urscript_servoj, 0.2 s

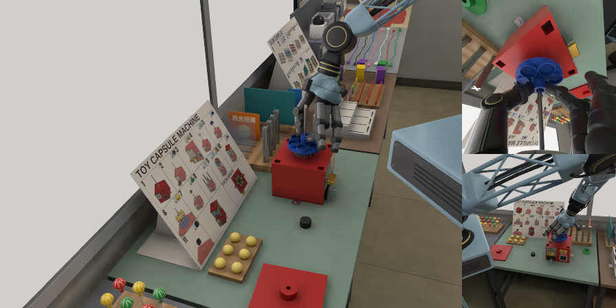R joints 39 66 57 113 -48 37 -149, 618 157 188, -12 41 -90, -98 -19 5, 17, tips 0 -20 174, 30 95 176, 0 21 177, -30 103 173. Torso joints 696. Camera -342 672 785, 82 -24 -52, -32 -94 -7
servoj([0.6771, 1.1550, 0.9921, 1.9751, -0.8315, 0.6420, -2.5997])
rq_move(227)
set_thumb([0.000, -0.020, 0.174])
set_index([0.030, 0.095, 0.176])
set_middle([0.000, 0.021, 0.177])
set_ring([-0.030, 0.103, 0.173])
set_torso([0.696])

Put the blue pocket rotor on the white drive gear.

servoj([0.6731, 1.1605, 0.9845, 1.9732, -0.8371, 0.6360, -2.5988])
rq_move(251)
set_thumb([0.000, 0.003, 0.164])
set_middle([0.000, -0.016, 0.158])
set_ring([-0.030, 0.108, 0.170])
